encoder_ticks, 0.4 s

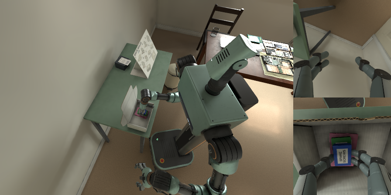R joints -20 -6 126 -5 -102 -67, 322 -221 849, 8 0 -100, 44 90 4, 37, tips 0 -26 145, 12 28 146, -12 28 146. L joints -7 33 135 39 -92 -70, 427 252 993, 42 -22 -88, 15 97 -17, 66, tips 0 42 146, 12 -41 147, -12 -41 146. Torso joints 782. Base. Camera 431 304 1906, -14 -52 -84, -98 18 5
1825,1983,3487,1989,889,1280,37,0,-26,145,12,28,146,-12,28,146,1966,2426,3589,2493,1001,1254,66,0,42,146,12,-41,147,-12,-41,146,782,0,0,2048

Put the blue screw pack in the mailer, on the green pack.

1826,1988,3487,1994,888,1283,39,0,-28,145,12,30,146,-12,29,147,1966,2426,3589,2493,1000,1254,66,0,42,146,12,-42,147,-12,-41,146,782,0,0,2048
